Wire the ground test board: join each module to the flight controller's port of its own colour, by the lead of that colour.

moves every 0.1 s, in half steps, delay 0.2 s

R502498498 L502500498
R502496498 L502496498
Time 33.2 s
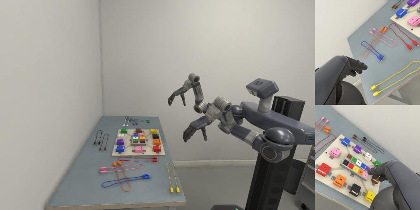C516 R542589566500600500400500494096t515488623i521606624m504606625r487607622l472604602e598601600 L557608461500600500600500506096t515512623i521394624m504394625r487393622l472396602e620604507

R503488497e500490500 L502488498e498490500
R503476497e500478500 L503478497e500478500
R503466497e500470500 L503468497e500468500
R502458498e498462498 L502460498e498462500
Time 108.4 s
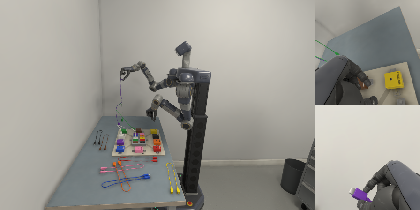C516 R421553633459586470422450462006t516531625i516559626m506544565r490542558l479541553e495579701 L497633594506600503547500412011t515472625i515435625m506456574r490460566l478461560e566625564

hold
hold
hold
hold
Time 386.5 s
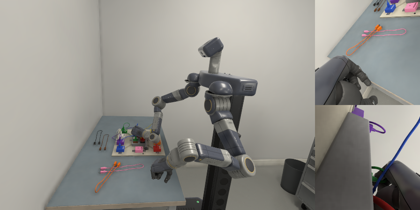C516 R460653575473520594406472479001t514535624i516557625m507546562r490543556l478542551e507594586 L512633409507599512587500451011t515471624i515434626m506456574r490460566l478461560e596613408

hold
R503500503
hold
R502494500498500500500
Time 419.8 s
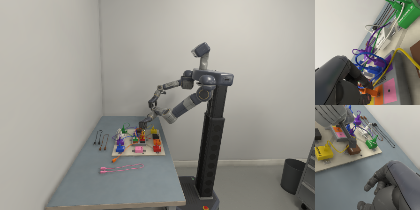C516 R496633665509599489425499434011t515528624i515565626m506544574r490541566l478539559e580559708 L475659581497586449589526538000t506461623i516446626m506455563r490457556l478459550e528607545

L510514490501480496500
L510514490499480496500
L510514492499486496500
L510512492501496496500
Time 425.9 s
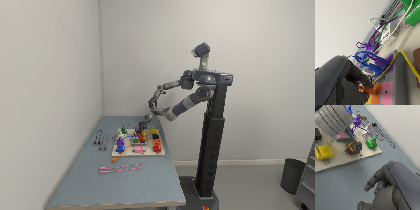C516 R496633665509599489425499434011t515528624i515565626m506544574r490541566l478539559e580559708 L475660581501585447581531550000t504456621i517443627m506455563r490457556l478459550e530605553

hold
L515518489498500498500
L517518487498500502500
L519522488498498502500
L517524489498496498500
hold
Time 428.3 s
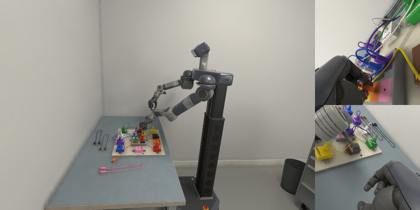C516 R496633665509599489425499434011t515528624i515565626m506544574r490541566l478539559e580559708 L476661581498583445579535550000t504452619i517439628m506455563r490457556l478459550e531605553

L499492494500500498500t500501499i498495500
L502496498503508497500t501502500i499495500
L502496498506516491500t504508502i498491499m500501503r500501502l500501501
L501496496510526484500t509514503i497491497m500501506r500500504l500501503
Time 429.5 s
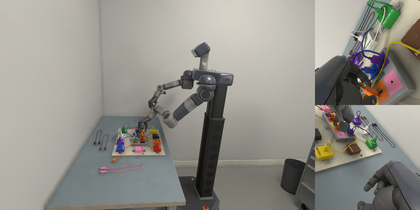C516 R496633665509599489425499434011t515528624i515565626m506544574r490541566l478539559e580559708 L475658579502591458599505514009t514470624i516436625m506456570r490460564l478461557e529609529

L502498498500500500500m500500502
Lm500500502l500500501
hold
hold
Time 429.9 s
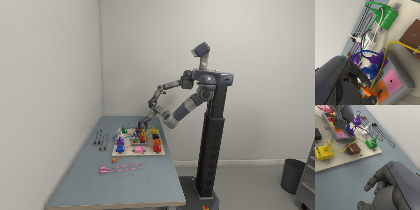C516 R496633665509599489425499434011t515528624i515565626m506544574r490541566l478539559e580559708 L475658579502591459599504512009t514470624i516436625m506456572r490460566l479461559e529609529

hold
hold
L501500496499506494500t501502500i500498500
L501500494499512487500
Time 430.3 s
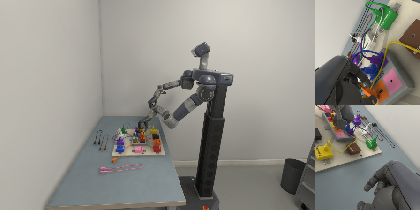C516 R496633665509599489425500434011t515528624i515565626m506544574r490541566l478539559e580559708 L475658579502591459599504512009t514470624i516437625m507456574r490460566l479461560e529609529

L501498494500516482500
L503498495499518477500i499499500
L501498494499520477500
L499498494499522475500
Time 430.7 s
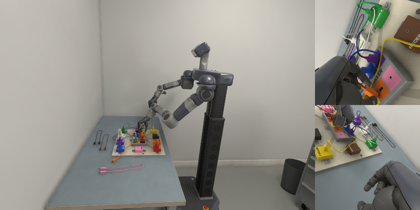C516 R496633665509599489425500434011t515528624i515565626m506544574r490541566l478539559e580559708 L476658578507591458600495505011t515471624i516435625m507456574r490460566l479461560e528609527

L499498496497522475500
L499500496497522475500
L499500496499522475500
L499498494499520477500
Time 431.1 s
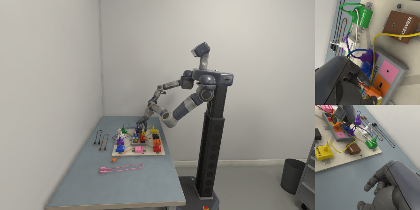C516 R496633665509599489425500434011t515528624i515565626m506544574r490541566l478539559e580559708 L476657577517588455596476489011t515471624i515435625m507456574r490460566l479461560e526607526

L499498496498516481500
L499500496499512485500
L500500498500508492500
L502498498
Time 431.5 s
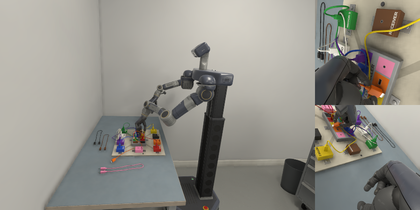C516 R496633665509599489425500434011t515528624i515565626m506544574r490541566l478539559e580559708 L475657576525583450588459475011t515471624i515435625m507456574r490460566l479461560e524604526

hold
hold
hold
hold
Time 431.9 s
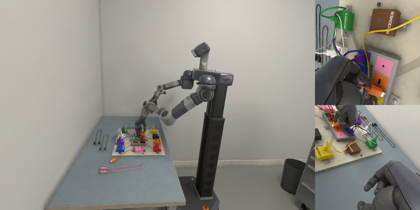C516 R496633665509599489425499434011t515528624i515565626m506544574r490541566l478539559e580559708 L475657576526582449585456472011t515471624i515435625m507456574r490460566l479461560e524603527

hold
L503500497
hold
hold
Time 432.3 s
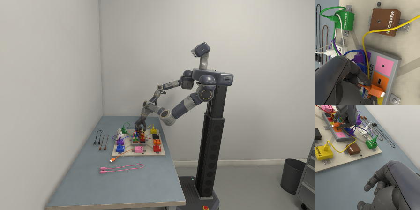C516 R496633665509599489425500434011t515528624i515565626m506544574r490541566l478539559e580559708 L475657576526582449585456472011t515471624i515435625m507456574r490460566l479461560e524603527

hold
hold
hold
hold
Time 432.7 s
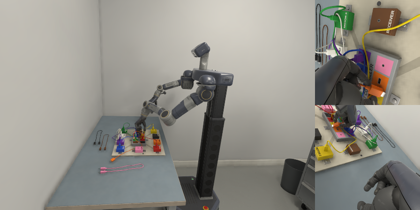C516 R496633665509599489425500434011t515528624i515565626m506544574r490541566l478539559e580559708 L475657576526582449585456472011t515471624i515435625m507456574r490460566l479461560e524604527

hold
hold
hold
hold
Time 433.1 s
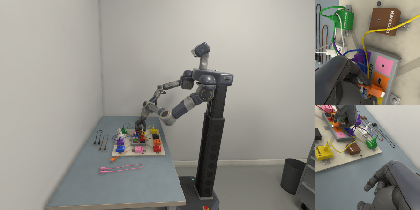C516 R496633665509599489425500434011t515528624i515565626m506544574r490541566l478539559e580559708 L475657576526582449585456472011t515471624i515435625m507456574r490460566l479461560e524604527

hold
hold
hold
hold
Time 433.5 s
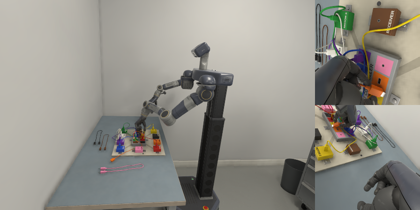C516 R496633665509599489425500434011t515528624i515565626m506544574r490541566l478539559e580559708 L475657576526582449585456472011t515471624i515435625m507456574r490460566l479461560e524604527

hold
hold
hold
L502498498500498500500
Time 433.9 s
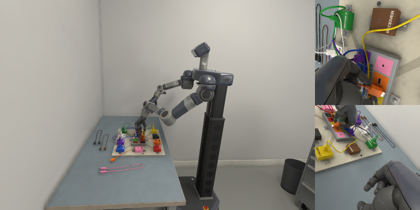C516 R496633665509599489425500434011t515528624i515565626m506544574r490541566l478539559e580559708 L475657576526582449585456472011t515471624i515435625m507456574r490460566l479461560e524603527

L504500499496494501500
L506502499491492504500
L506504501487488505500
L506506501484484507500
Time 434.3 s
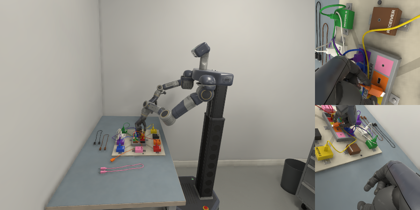C516 R496633665509599489425500434011t515528624i515565626m506544574r490541566l478539559e580559708 L476658576527581448586456476011t515471624i515435625m507456574r490460566l479461560e523603527

L506506501484484507500
L506504499487488505500
L504502499491490504500
L504502499495494503500
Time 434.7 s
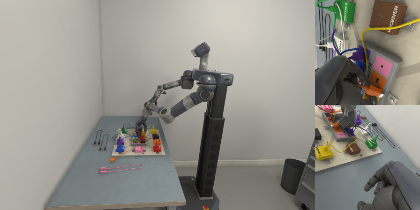C516 R496633665509599489425499434011t515528624i515565626m506544574r490541566l478539559e580559708 L477659576529576442590458491011t515471624i515435625m507456574r490460566l479461560e523602534

L502500498498498502500
hold
L502498498
hold
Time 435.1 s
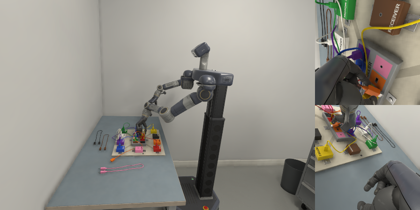C516 R496633665509599489425500434011t515528624i515565626m506544574r490541566l478539559e580559708 L477659576530574440591459496011t515471624i515435625m507456574r490460566l479461560e523601537

hold
L505500497505504497500t500497500i500503500e497498487
L507500495511508496500i501504500
L509498496509508498500t500497500i501504500
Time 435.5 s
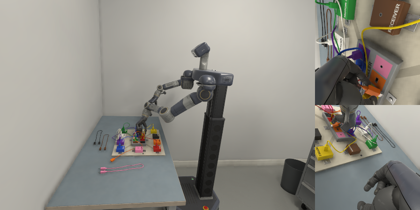C516 R496633665509599489425500434011t515528624i515565626m506544574r490541566l478539559e580559708 L477659576530574440591459496011t515471624i515435625m507456574r490460566l479461560e523601537

L511498496506506499500t500497500i501504500
Li500504500
Lt500497500i500504500
Lt500497500i500505500
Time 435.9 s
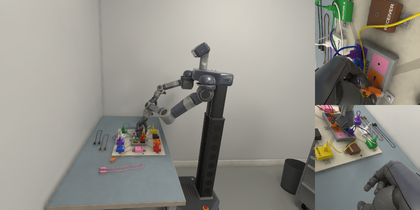C516 R496633665509599489425500434011t515528624i515565626m506544574r490541566l478539559e580559708 L478659576528577443590458488006t515468624i516439625m507456574r490460566l479461560e523603532

Lt500499500i500501500
L502494498t500497499i501505498
L502490498t501491497i502510496m500500497r500500497l500500497
L500486500t501487496i502513495l501500497
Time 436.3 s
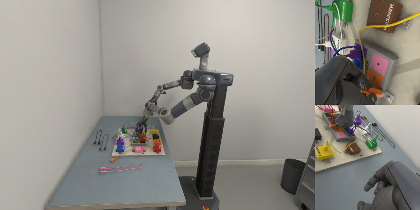C516 R496633665509599489425500434011t515528624i515565626m506544574r490541566l478539559e580559708 L478659576528577443590458488003t515467624i516442626m507456574r490460566l479461560e523603532

L498484502t501487496m500500497r500500497
L498484502t501487496m500500497r500500497l501499498
L498484502i502512496m500500497r500500497l501500498
Lm500500497r500500497l500500498
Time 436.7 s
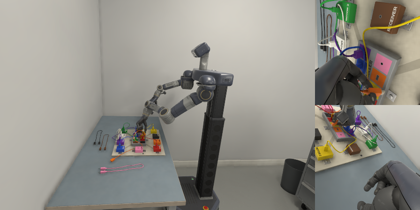C516 R496633665509599489425499434011t515528624i515565626m506544574r490541566l478539559e580559708 L478656576528577444590458488000t516465624i516444625m507456571r490460563l479461557e522602532

Lm500500497r500500497l500500498
L502498498
Lm500500497r500499498l500499498
L502498498500500502500
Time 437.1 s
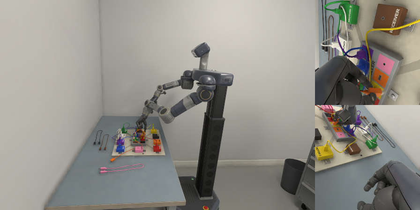C516 R496633665509599489425500434011t515528624i515565626m506544574r490541566l478539559e580559708 L477655577528577443590458488000t516465624i516444625m507456567r491460560l479460554e522601532

L502494502500496510500m500500497r500499498l500499498
L500490508499492522500
L500488508498486536500
L501490506495480550500m500499499r499499499l500499499
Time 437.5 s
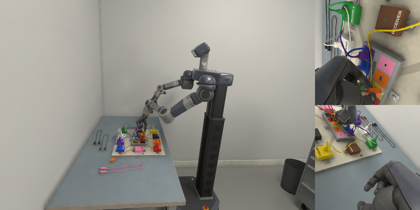C516 R496633665509599489425500434011t515528624i515565626m506544574r490541566l478539559e580559708 L477654578525579444592463490001t516465624i516444625m507455564r491460557l479459552e522601532

L503494507494478556500
L503496505492480554500e507506526
L501498504490484543500r500498500
L500500502493488531500
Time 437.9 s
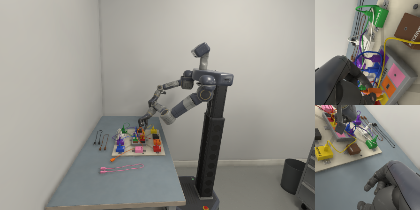C516 R496633665509599489425500434011t515528624i515565626m506544574r490541566l478539559e580559708 L476653580503582443600500505001t516465624i516444625m507455563r490459556l478458551e524604534

L500500500496494518500
hold
hold
hold
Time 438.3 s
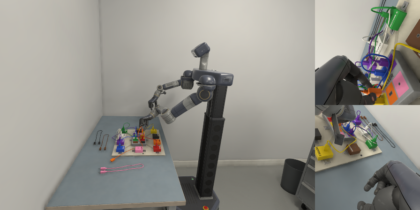C516 R496633665509599489425500434011t515528624i515565626m506544574r490541566l478539559e580559708 L475653580491579439597520511001t516465624i516444625m507455563r490457556l478458551e525605539

L503512497500494500500
L505524497500490500500
L505520497
L501508496500498500500
L501504496
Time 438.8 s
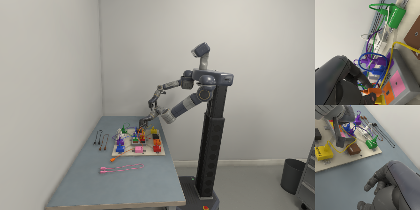C516 R496633665509599489425500434011t515528624i515565626m506544574r490541566l478539559e580559708 L475655580494579439597520515001t516465624i516444625m507455563r490457556l478458551e526605541

L501504496
L503504497500498500500
L502504498498496502500
L502506500490496500500
